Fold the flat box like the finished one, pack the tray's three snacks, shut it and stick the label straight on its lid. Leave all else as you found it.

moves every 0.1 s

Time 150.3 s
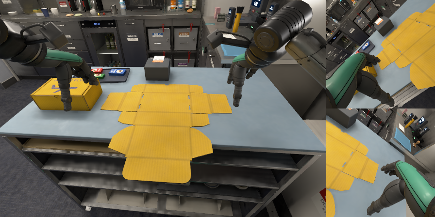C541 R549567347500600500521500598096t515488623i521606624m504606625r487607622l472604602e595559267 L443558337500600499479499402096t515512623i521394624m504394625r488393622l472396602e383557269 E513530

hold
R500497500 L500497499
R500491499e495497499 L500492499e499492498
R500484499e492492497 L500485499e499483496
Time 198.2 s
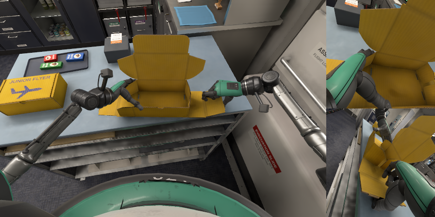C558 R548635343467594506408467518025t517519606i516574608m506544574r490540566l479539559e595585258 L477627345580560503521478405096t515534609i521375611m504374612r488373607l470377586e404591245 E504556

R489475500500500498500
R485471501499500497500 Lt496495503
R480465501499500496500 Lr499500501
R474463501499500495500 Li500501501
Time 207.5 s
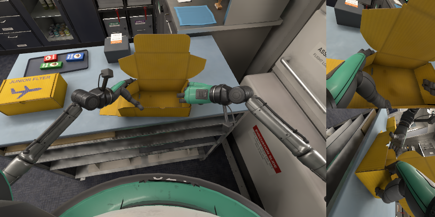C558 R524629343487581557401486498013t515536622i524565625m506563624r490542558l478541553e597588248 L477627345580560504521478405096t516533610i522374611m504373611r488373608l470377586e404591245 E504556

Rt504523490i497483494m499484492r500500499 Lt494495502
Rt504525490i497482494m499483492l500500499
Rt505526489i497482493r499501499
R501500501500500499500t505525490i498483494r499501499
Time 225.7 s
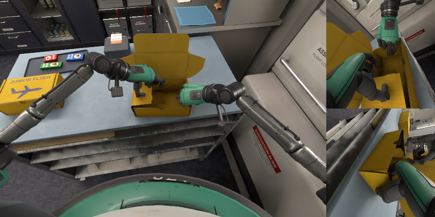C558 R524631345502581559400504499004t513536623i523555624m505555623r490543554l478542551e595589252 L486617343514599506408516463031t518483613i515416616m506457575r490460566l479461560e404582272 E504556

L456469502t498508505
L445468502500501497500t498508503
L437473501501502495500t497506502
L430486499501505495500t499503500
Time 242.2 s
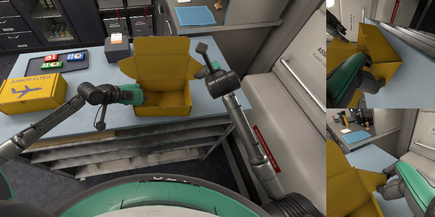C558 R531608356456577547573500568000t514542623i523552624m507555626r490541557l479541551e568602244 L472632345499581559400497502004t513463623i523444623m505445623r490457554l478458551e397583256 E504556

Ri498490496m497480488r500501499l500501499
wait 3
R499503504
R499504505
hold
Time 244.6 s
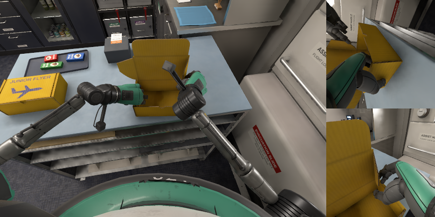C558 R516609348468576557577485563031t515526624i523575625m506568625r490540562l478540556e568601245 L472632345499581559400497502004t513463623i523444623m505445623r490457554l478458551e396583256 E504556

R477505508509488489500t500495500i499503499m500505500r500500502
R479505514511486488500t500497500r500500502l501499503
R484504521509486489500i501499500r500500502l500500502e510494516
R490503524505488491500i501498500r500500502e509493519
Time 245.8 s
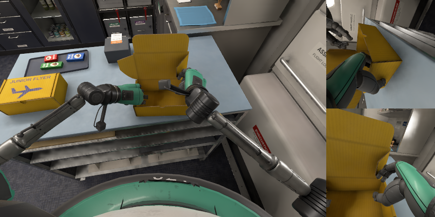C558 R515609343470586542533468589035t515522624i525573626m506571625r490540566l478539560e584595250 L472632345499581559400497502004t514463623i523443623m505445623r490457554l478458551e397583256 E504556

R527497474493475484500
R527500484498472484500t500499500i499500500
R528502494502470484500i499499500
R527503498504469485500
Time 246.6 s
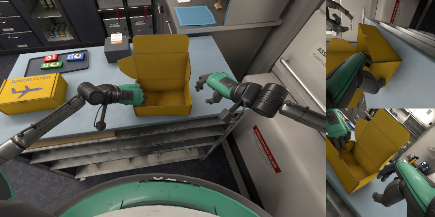C558 R535610334482594529450466580037t514521624i524573626m506573625r490540566l478539560e619562246 L472632345499581559400497502004t514463623i523443623m505445623r490457554l478458551e397583256 E504556

R524504502505473488500
R522503503504476489500
R520504502504478490500t501499500m500501500
R520504502504478490500
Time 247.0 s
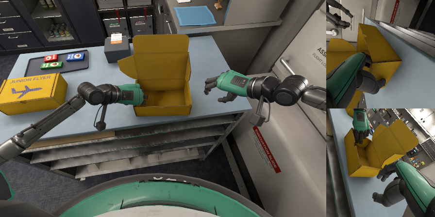C558 R545611334487594531421472555038t515521624i524573626m506573625r490540566l478539560e624549248 L472632345499581559400497502004t514463623i523443623m505445623r490457554l478458551e397583256 E504556

R520505501504477489500i500501500
R520504500504474488500t500499500
R522504500504472488500
R520504500504474489500e500498503
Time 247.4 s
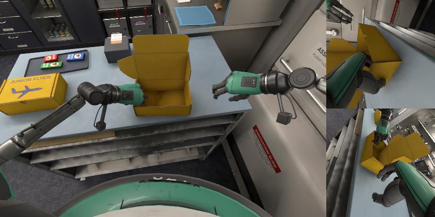C558 R555613333491594533403485518039t515520624i524574626m506574625r490540566l478539560e624547248 L472632345499581559400497502004t514463623i523443623m505445623r490457554l478458551e397583256 E504556

R516503501504479491500e499498505
R510502502502487494500
hold
hold
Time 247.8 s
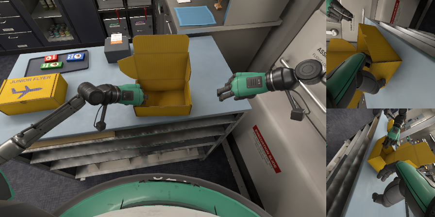C558 R559614333492593535400491502040t515520624i524574626m506574625r490540566l478539560e624546249 L472632345499581559400497502004t514463623i523443623m505445623r490457554l478458551e397583256 E504556

hold
L499520502498501500500
L499522505499502500500
L496523511499506501500
L492523519499510501500t504476490i499506498m500507497
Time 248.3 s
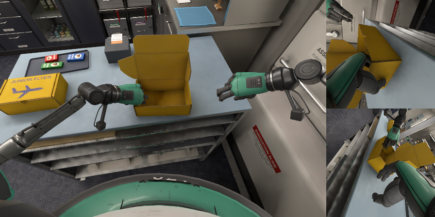C557 R559613333493593535400491502040t515520624i524574626m506574625r490540566l478539560e624546250 L472633347501580560400497505004t514463623i523444623m505445622r490457554l478458551e397583259 E504556

L489523525498512501500
L486523526497513501500
L486523526497514501500
L485522525498514501500
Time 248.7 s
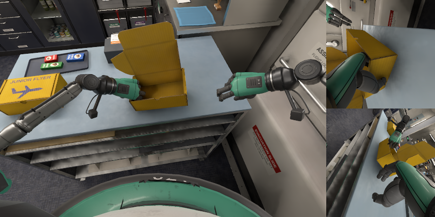C558 R559614333493593535400491502040t515520624i524574626m506574625r490540566l478539560e624546250 L469634354511580558403497523005t517461622i522439624m506444623r490457554l478458551e398581265 E504556

L487517525499513501500
L487513522499512501500
L489514518499509501500
L491516514500506501500
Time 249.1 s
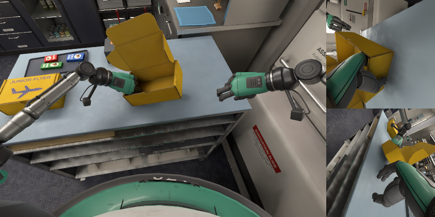C558 R559613333493593535400491502040t515520624i524574626m506574625r490540566l478539560e624546250 L466635361522580555408498538004t519460622i522438624m506444623r490457555l478458551e402581273 E504556

L494516509500503502500
Lt499481491
L495516506
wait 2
L495515506
L495513505
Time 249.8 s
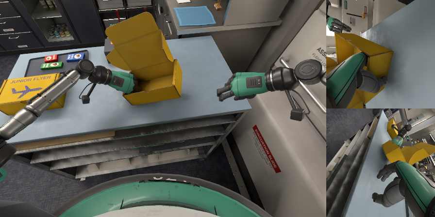C558 R559613333493593535400491502040t515520624i524574626m506574625r490540566l478539560e624546250 L466635362523580555409498541004t520460622i522437624m506444623r490457555l478458551e403581274 E504556

L496511505
L496509504t499486494i500510498m500506497
L496508504t499495498i500503499m500502499
L496508504t500501500i500499500m500499500
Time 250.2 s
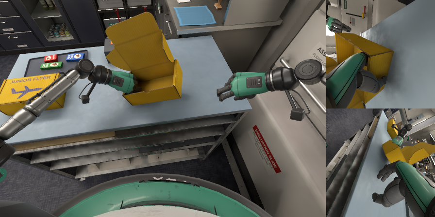C558 R559614333493593535400491502040t515520624i524574626m506574625r490540566l478539560e624546249 L466635361523581555409498541004t520460622i522437624m506444623r490457556l478458551e403580273 E504556

L496507504t500501500m500499500
L497506503t500502500i500499500m500498500
L497504503m500499500
L498503502
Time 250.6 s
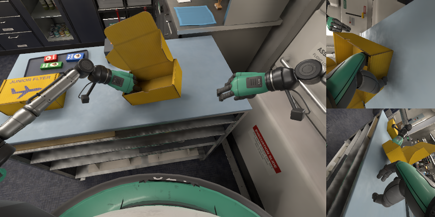C558 R559614333493593535400491502040t515520624i524574626m506574625r490540566l478539560e624546249 L466635361522581555409497541009t520462622i522434624m506441623r490457556l478458551e403580273 E504556

L498502502
L498501501
L498500501i500501501
L499499501
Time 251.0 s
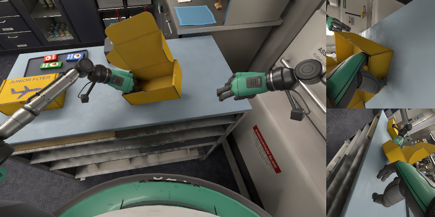C558 R559614333493594535400491502040t515520624i524574626m506574625r490540566l478539560e624546248 L466635361522581555409497541009t520462622i522434624m506441624r490457556l478458551e403580272 E504556

L499498501
L499497500
L500497500t499500500
Li500502500
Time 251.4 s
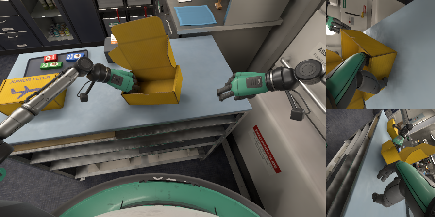C558 R559614333493594535400491502040t515520624i524574626m506574625r490540566l478539560e624546248 L465634361521581555409497541010t521464622i522435625m506441623r490457556l478458551e403580272 E504556

Li500503500
L500499499t498498499i500504499
Li500503499
Lt498497499
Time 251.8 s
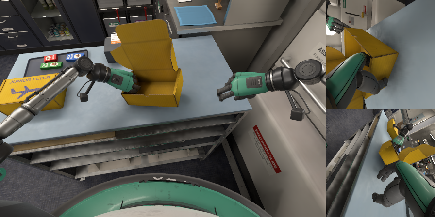C558 R559614333493594535400491502040t515520624i524574626m506574625r490540566l478539560e624546248 L465633361521581555409497541009t520464622i522439624m506441623r490457556l478458551e402580272 E504556

hold
Lt499497499i500501500
Lt499496499
L500500498
Lr500499499
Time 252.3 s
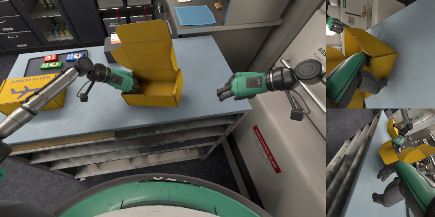C558 R559614333493594535400491502040t515520624i524574626m506574625r490540566l478539560e624546248 L465633361521581555409497541008t520463622i522439624m506441623r490457556l478458551e402580272 E504556

Lt499496499i500502500
hold
hold
Li500502499r500501500
L500499500
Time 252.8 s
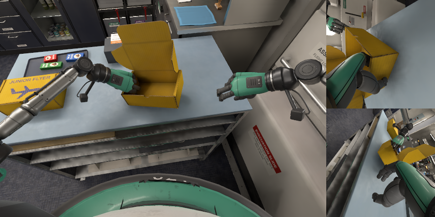C558 R559614333493594535400491502040t515520624i524574626m506574625r490540566l478539560e624546248 L465633361521581555409497541008t519463622i522439625m506441623r490456555l478458551e402580272 E504556

hold
L500498499t500497498i500501499m500499500
L501497499
L501497499t500498498i500499499m500498500r500500501
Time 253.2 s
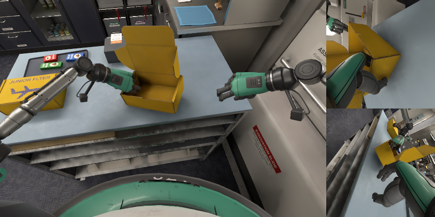C558 R559614333493594535400491502040t515520624i524574626m506574625r490540566l478539560e624546248 L466633361521581555409497541008t520463622i522440624m506441623r490457555l478458551e402579272 E504556

L501497500i500498500
L501497500t499501500i500497501m500496501r500501501l500500501
L501497500t497506501i501496501m500495501r500503504l501502503
L502497500t496510502i501495501m500494501r500501503
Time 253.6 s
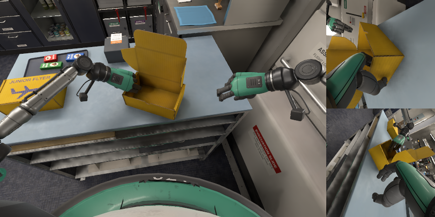C558 R559614333493594535400491502040t515520624i524574626m506574625r490540566l478539560e624546248 L466631361521581555409497541012t519464621i522437624m506437624r490458557l478459552e402579272 E504556

Lt497510503i501495501m500495501r500502506l501501502
L501498499t498508502i501496501m500496501r500501505l501501505
L501498499r500500504
Lr500500503
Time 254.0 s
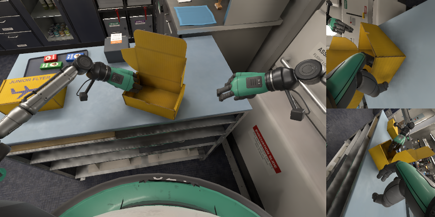C558 R559614333493594535400491502040t515520624i524574626m506574625r490540566l478539560e624546248 L467631360522581555409497541028t516474624i524432625m506432625r490460563l479461557e402579272 E504556

L500499500r500500502l500500502
hold
Lr500500501l500500501
hold
Lt499502500i500498500m500498500
L500498500t499507500i500493500m500493500
L500497500t499513500i500488500m500487500
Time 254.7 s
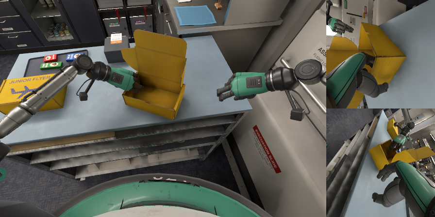C558 R559614333493594535400491502040t515520624i524574626m506574625r490540566l478539560e624546248 L467630360522581555409497541033t515477624i524429625m506429625r490459566l479461559e402579272 E504556

L500496500t500514500i500487500m500487500
Lt500501500i500499500m500498500
L499492496t501500500i500501500m500501500
L497483492t500498500i500502500
